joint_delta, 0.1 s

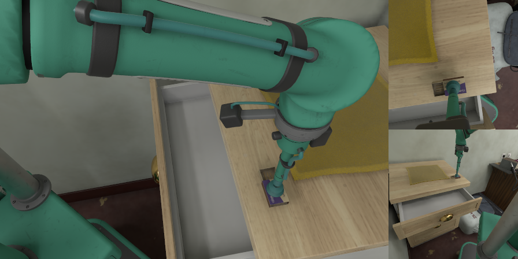R joints -52 14 20 81 -21 76 -15, 402 438 915, 0 0 -100, 71 -71 0, 0. Torso joints 462. Camera 442 183 1424, -40 45 -80, 81 58 -7

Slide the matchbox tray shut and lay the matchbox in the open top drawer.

R464450517550508480543500
